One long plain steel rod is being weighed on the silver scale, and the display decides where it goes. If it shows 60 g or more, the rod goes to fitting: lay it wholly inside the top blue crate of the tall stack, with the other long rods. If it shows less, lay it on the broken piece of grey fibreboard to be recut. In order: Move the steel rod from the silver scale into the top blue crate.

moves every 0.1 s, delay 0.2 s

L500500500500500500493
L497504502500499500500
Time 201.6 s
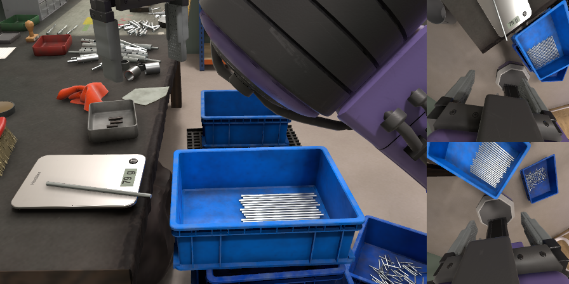C530 R575567424500600500569500572094e651513461 L480549378500600500570500572094e513513304

L492509505500498500493
L485519511500495501500
L477528516501492501493
L471536520501488502500
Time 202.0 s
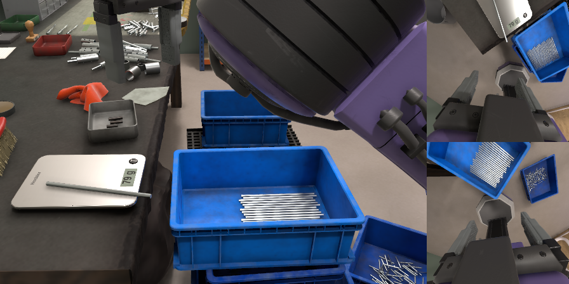C530 R575567424500600500569500572094e651513461 L478550379500600500568500573080e513513304

L467541522501485502493e487515523
L467545523501482503500e487516525
L468547522502481503493e488517525
L469549521502480503500e490517524
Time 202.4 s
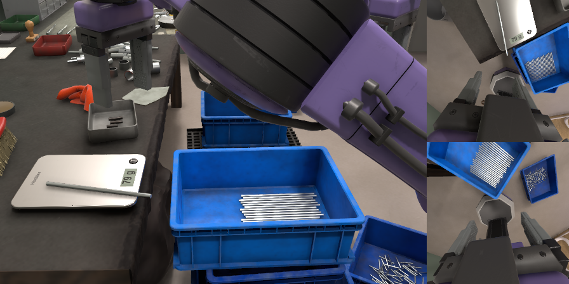C530 R575567424500600500569500572094e651513461 L468563386498600500557501582066e509516312

L471550519502481504493e490518524
L474552517502482504500e490519522
L477553514502484503494e491520520
L481550511502486502500e493520517
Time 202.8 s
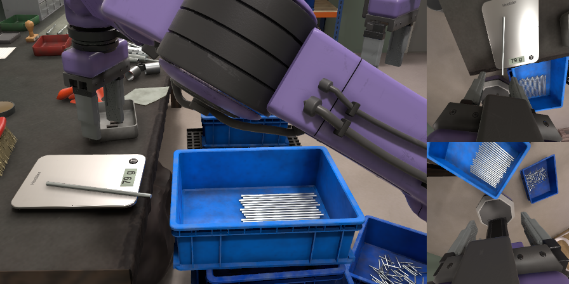C530 R575567424500600500569500572094e651513461 L457581394495600501535501594052e505523321

L486545507501490502500e494518513
L492535505501494502500e495514508
L496525502
L498515501
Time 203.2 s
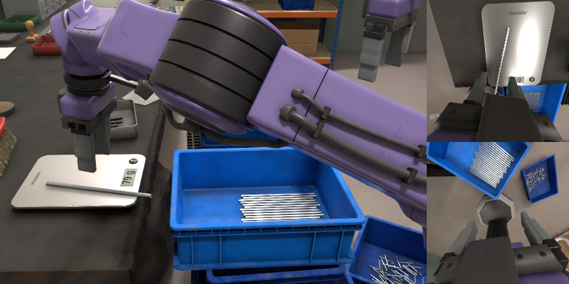C530 R575567424500600500569500572094e651513461 L450599397492600501520500598046e502530328

hold
hold
hold
hold
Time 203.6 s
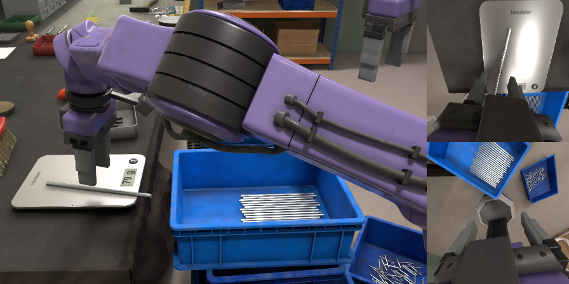C530 R575567424500600500569500572094e651513461 L450604398491600502519500598046e501533329

hold
L500508501500499500492
L499516502500499500483
L499522503
L498522504500500500474
L499517503
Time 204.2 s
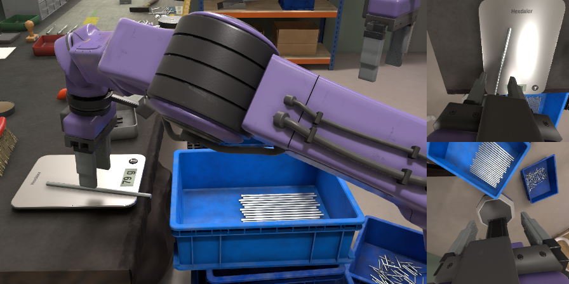C530 R575567424500600500569500572094e651513461 L450607398491600502518500598046e501533330

L499512502
L500506501
hold
hold
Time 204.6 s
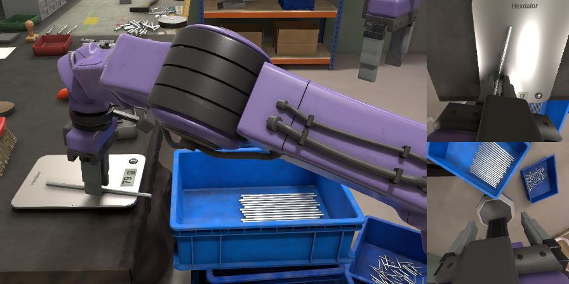C530 R575567424500600500569500572094e651513461 L449613399491600501518500598020e501536332

L500500500500500500480
hold
hold
hold
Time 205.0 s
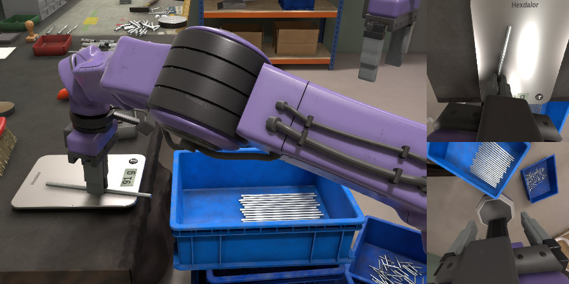C530 R575567424500600500569500572094e651513461 L449614399491600502518500598007e501537332

L501498500
L502491500
L504482502
L508472505e504489497
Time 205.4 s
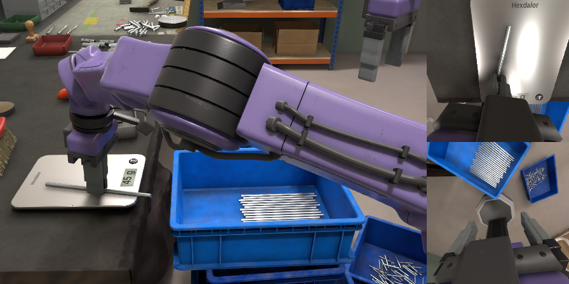C530 R575567424500600500569500572094e651513461 L449614399491600502518500598007e501537332

L512468507e505487498
L510476506
L506487503
hold
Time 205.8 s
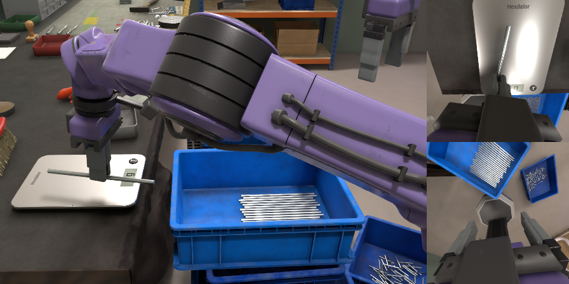C530 R575567424500600500569500572094e651513461 L451606401491600502518500598007e502533331

L500500500
hold
L501500501500501500500
L507500506500503500500
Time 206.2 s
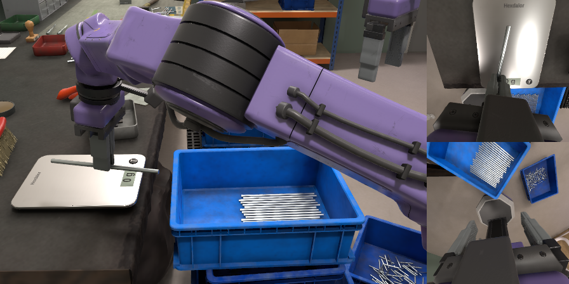C530 R575567424500600500569500572094e651513461 L453603401491600501518500598007e502531331

L515500513500506500500
L526499522500511500500
L534499529500516500500
L538499532500520500500e504499513
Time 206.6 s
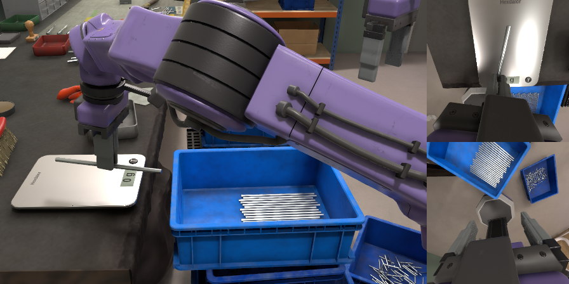C530 R575567424500600500569500572094e651513461 L455603403492600502521500598007e503531332

L537499532500521500500
L534500530500522500500
L532500528500522500500
L531500527501522499500
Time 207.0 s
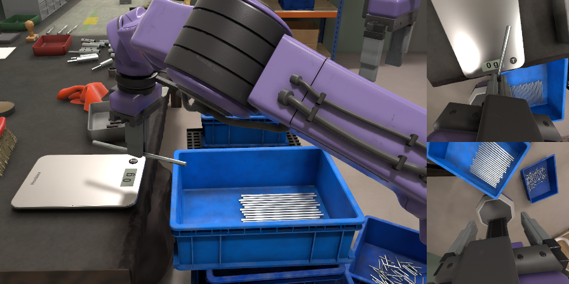C530 R575567424500600500569500572094e651513461 L468603414492600503542500591007e505530337

L531500526501522499500e503504514
L530502525500522500500e503506514
L529505525500522500500
L528507525500522500500
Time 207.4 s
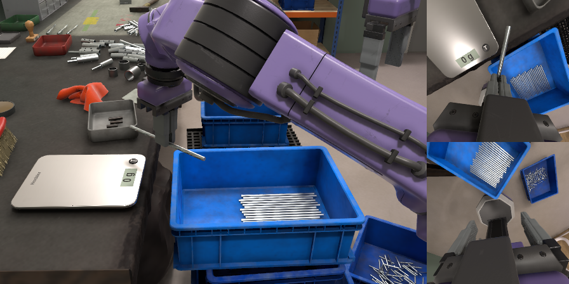C530 R575567424500600500569500572094e651513461 L479603424494600506566500575007e506530342

L528510524500522500500
L528513523500522500500
L528518523500522500500
L526523523501522500500e504518518
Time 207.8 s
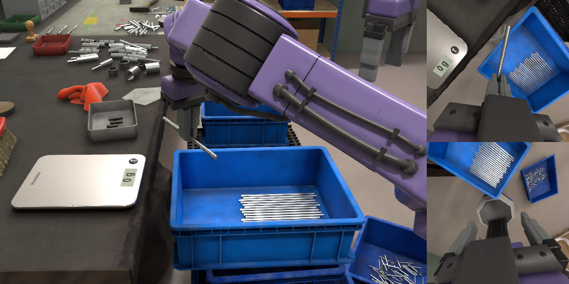C530 R575567424500600500569500572094e651513461 L490605433495600507584500554007e508533349

L525529521501522500500e503523518
L522537519501522500500
L520545517500521500500
L516554513500517500500
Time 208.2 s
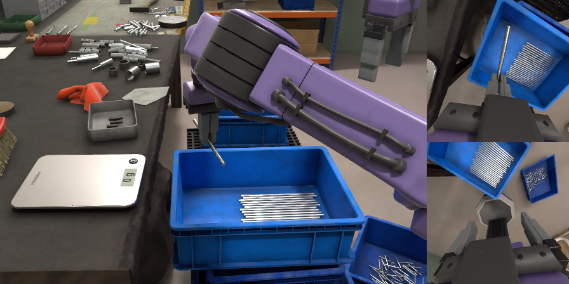C530 R575567424500600500569500572094e651513461 L499613441498600508596500529007e510539355

L512559509500512500500
L506563505e505538511
L502564502501503500500
L500564500
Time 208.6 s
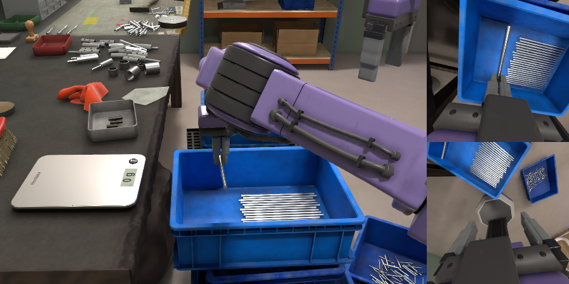C530 R575567424500600500569500572094e651513461 L506631446500600508600500507007e513550363

L500562499
L499557499
L499551499500499501500
L499542500
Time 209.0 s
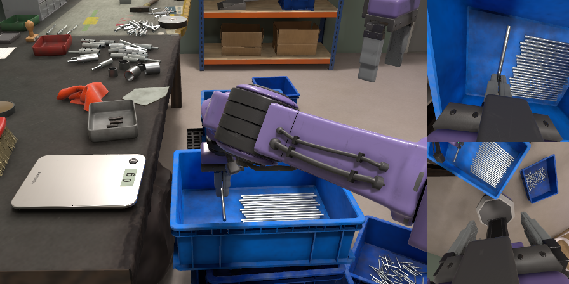C530 R575567424500600500569500572094e651513461 L506654447501600509600499504007e516565367

L499534500
L499524500
L499516500
L500508500
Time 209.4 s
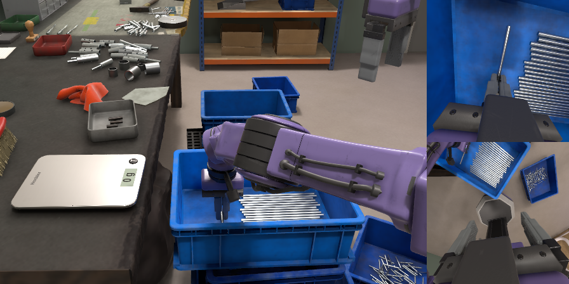C530 R575567424500600500569500572094e651513461 L506671447500600508600500504007e522576370

L500504499
hold
hold
L500500500
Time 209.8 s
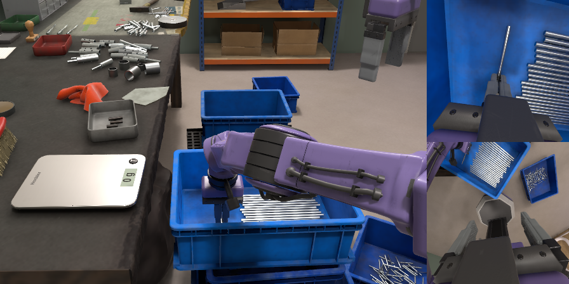C530 R575567424500600500569500572094e651513461 L506675447500600509600500504007e525580371

hold
hold
hold
L500500500500500500523
hold
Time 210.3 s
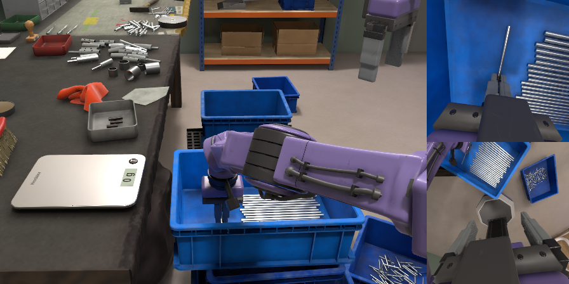C530 R575567424500600500569500572094e651513461 L506675447500600509600500504007e525580371

hold
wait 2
L500495500
L499489499
L499476499
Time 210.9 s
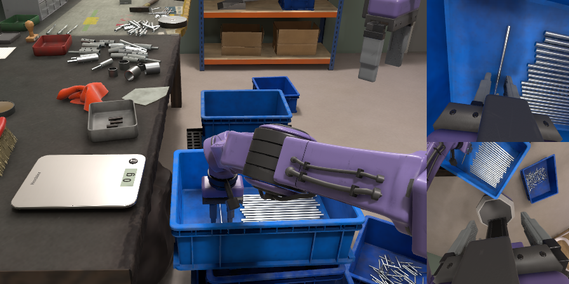C530 R575567424500600500569500572094e651513461 L506675447500600509600500504030e525580371

L500464499500500500511
L500453500
L500447500500500500524
L500444500e485463489
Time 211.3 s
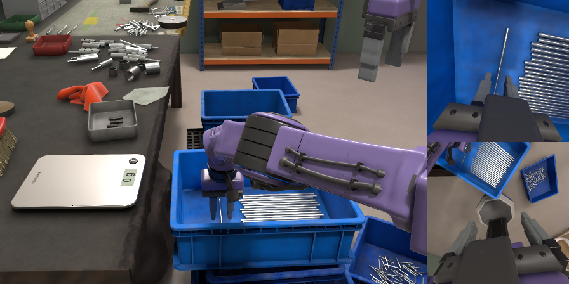C530 R575567424500600500569500572094e651513461 L506668447499600509600500504035e520573369

L500443500500500499517
L501444500
L500446500499500499518
L500454500
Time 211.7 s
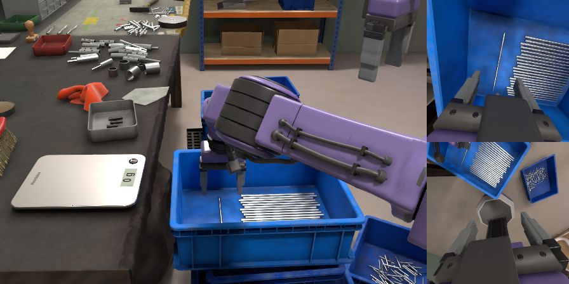C530 R575567424500600500569500572094e651513461 L506648447499600509600500504076e515559366

L500464500
L501478500500500500500
Le498497498
hold
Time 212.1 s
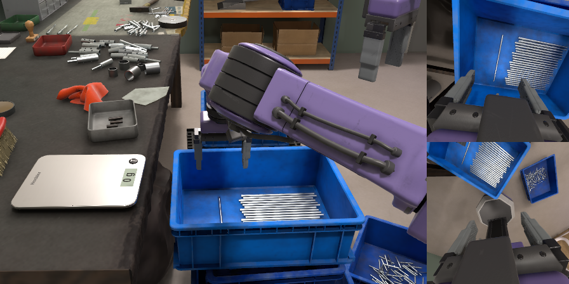C530 R575567424500600500569500572094e651513461 L506631447500600509600500504094e514549363

hold
hold
hold
hold
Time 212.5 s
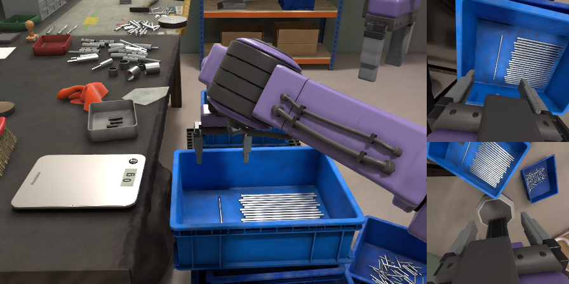C530 R575567424500600500569500572094e651513461 L506628447500600509600500504094e513548362

hold
hold
hold
hold
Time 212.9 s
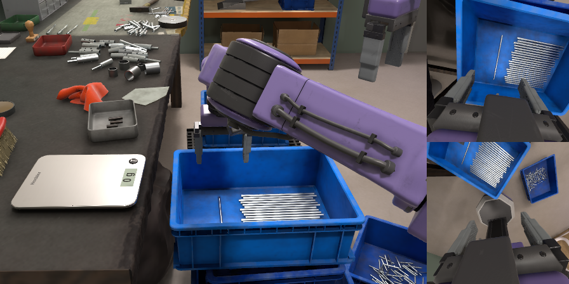C530 R575567424500600500569500572094e651513461 L506628447500600509600500504094e513548363

hold
hold
hold
hold
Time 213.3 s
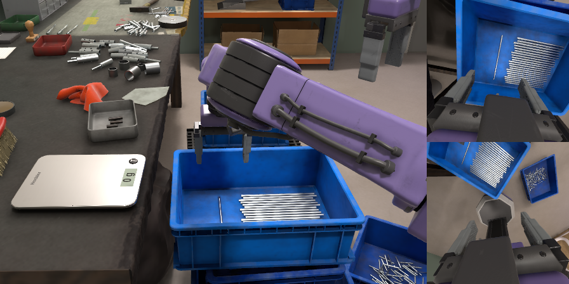C530 R575567424500600500569500572094e651513461 L506628447500600509600500504094e513548363

done
